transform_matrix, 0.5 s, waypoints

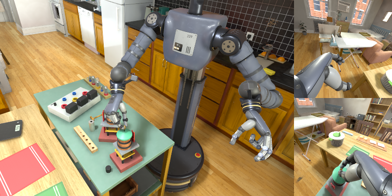R 608 15 971, -5 49 -87, 100 7 -2, 0, tips 15 37 124, 16 58 125, 7 45 63, -10 43 56, -22 42 51. L 499 461 1056, 71 -15 -68, -21 -98 0, 69, tips 15 -5 125, 23 -89 125, 6 -89 126, -10 -40 66, -21 -39 60. Base. Camera 1061 444 1547, -67 -47 -57, -60 80 6
right matrix: -0.048 0.998 -0.048 0.608 0.870 0.065 0.489 0.015 0.491 -0.018 -0.871 0.971; gripper: 0.000; thumb: 0.015 0.037 0.124; index: 0.016 0.058 0.125; middle: 0.007 0.045 0.063; ring: -0.010 0.043 0.056; little: -0.022 0.042 0.051
left matrix: 0.669 -0.208 0.714 0.499 -0.139 -0.978 -0.154 0.461 0.730 0.004 -0.683 1.056; gripper: 0.069; thumb: 0.015 -0.005 0.125; index: 0.023 -0.089 0.125; middle: 0.006 -0.089 0.126; ring: -0.010 -0.040 0.066; little: -0.021 -0.039 0.060
base: 0.000 0.000 0.000

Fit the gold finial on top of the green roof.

right matrix: -0.047 0.998 -0.049 0.607 0.870 0.065 0.489 0.015 0.491 -0.019 -0.871 0.962; thumb: 0.016 0.047 0.121; index: 0.018 0.048 0.122
left gripper: 0.070
base: 0.000 0.000 0.001
